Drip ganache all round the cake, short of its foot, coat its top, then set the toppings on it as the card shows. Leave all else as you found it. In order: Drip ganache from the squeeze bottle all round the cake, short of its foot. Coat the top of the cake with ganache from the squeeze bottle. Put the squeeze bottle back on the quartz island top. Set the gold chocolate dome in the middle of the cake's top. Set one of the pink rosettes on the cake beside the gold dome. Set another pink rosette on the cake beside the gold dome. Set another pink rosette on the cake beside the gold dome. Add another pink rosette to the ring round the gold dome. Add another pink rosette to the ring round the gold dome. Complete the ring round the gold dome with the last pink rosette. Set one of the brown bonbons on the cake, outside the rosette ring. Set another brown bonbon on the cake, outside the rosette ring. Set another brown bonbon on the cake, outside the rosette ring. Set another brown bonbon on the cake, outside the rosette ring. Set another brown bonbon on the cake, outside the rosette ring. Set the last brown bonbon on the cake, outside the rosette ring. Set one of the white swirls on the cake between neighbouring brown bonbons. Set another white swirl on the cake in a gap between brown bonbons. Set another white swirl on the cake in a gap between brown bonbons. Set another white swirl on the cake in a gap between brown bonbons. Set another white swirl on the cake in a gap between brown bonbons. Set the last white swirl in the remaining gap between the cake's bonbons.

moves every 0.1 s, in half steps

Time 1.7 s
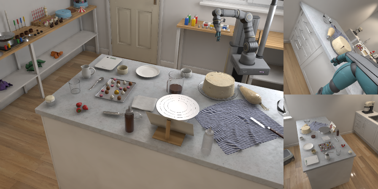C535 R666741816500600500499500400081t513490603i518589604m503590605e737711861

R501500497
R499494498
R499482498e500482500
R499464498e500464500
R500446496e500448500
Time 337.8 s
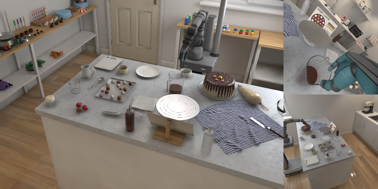C535 R573734696500600500437500422017t513519604i513560606m505537562e621684789

R363486546
R363486546
R368488543
R380490540
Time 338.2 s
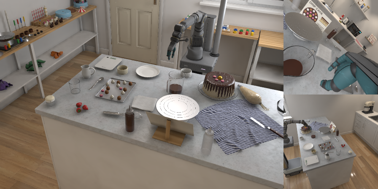C535 R552732703500600500437500422017t513519604i513560606m505537562e615686786

R401492533
R424494527
R453496517
R474498510
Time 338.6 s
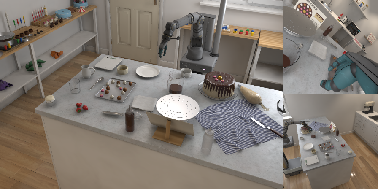C535 R538731708500600500437500422017t513519604i513560606m505537562e610688783

hold
hold
hold
hold
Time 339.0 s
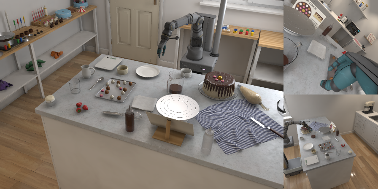C535 R537731708500600500437500422017t513519604i513560606m505537562e609688783

hold
R500500500
R502502499
hold
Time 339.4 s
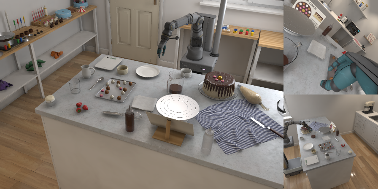C535 R537731708500600500437500422017t513519604i513560606m505537562e609688783

hold
hold
hold
B499498501
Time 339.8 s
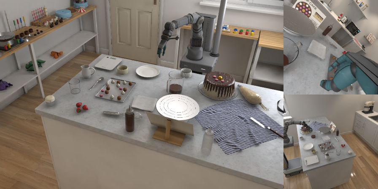C535 R537731708500600500437500422017t513519604i513560606m505537562e609688783

B498494502
B497490504
B496485505
B494481507
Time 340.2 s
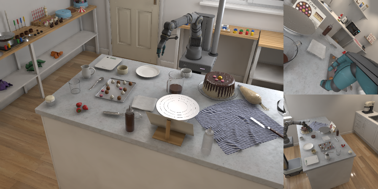C535 R536731710500600500438500422017t513519604i513560606m505537562e607688785

B492476508
B491473510
B490469511
B489465513
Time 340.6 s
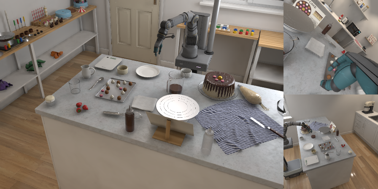C535 R530731715500600500440500420017t513519604i513560606m505537562e599688793

B488460514
B487457515
B486453516
B485450518
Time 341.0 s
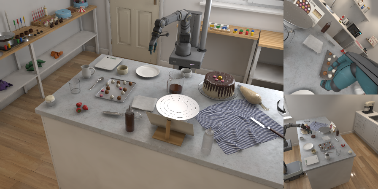C535 R520731723500600500444500417017t513519604i513560606m505537562e586688803

B484447519
B484444520
B483441521
B482439522
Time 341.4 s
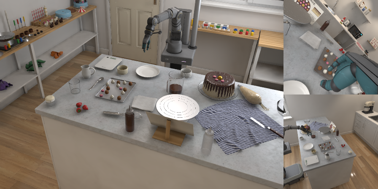C535 R507731732500600500449500414017t513519604i513560606m505537562e568688816

B481437523
B480434523
B480432524
B479430525
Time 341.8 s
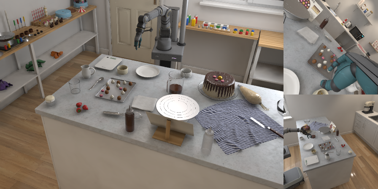C535 R491731742500600500455500411017t513519604i513560606m505537562e546688830

B479429526
B479428526
B479427526
B478426526
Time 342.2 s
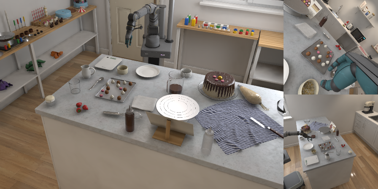C535 R473731752500600500462500408017t513519604i513560606m505537562e521688844

B478426526
B478426526
B478426526
B479426526
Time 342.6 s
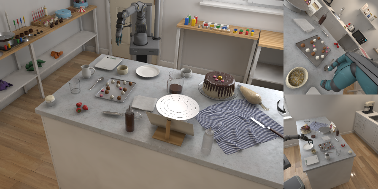C535 R453731761500600500469500405017t513519604i513560606m505537562e494688856

B479427526
B479428526
B479429526
B480430525
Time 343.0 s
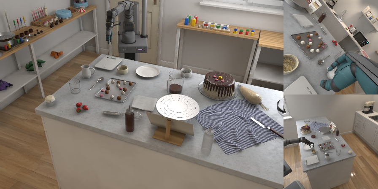C535 R433731768500600500476500403017t513519604i513560606m505537562e467688866

B480432524
B480434523
B481437523
B482439522
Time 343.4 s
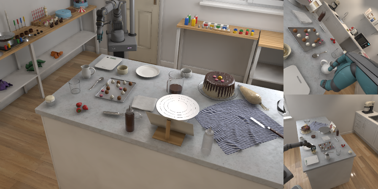C535 R415731773500600500483500401017t513519604i513560606m505537562e441688873

B483441521
B483444520
B484447519
B485451518
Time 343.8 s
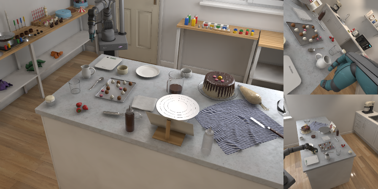C535 R399731776500600500489500401017t513519604i513560606m505537562e419688878

B486454516
B487457515
B488461514
B489465513
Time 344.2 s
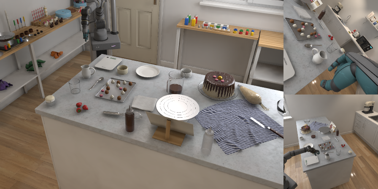C535 R386731777500600500494500400017t513519604i513560606m505537562e402688880

B490469511
B492473510
B493477508
B494481507
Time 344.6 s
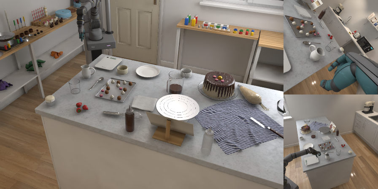C535 R378731778500600500497500400017t513519604i513560606m505537562e391688881

B495485505
B497490504
B498494502
hold
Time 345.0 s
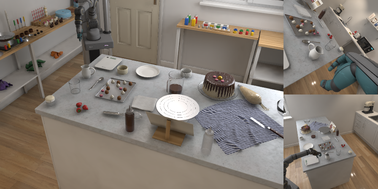C535 R375731779500600500498500400017t513519604i513560606m505537562e386688882

hold
hold
hold
hold
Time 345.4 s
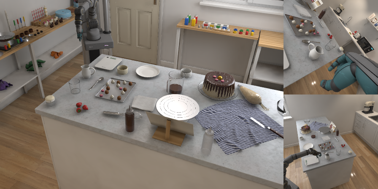C535 R375731779500600500498500400017t513519604i513560606m505537562e386688882

B500499501
B502496504
B504490508
B507483513
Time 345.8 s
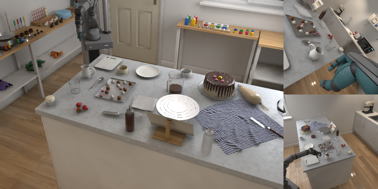C535 R376731778499600500499500400017t513519604i513560606m505537562e385688881

B509477518
B511471523
B514466527
B516461531
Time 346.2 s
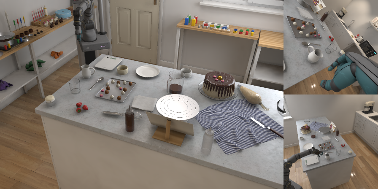C535 R375731771500600500506500400017t513519604i513560606m505537562e378688874

B519456535
B521451540
B523447543
B524444546
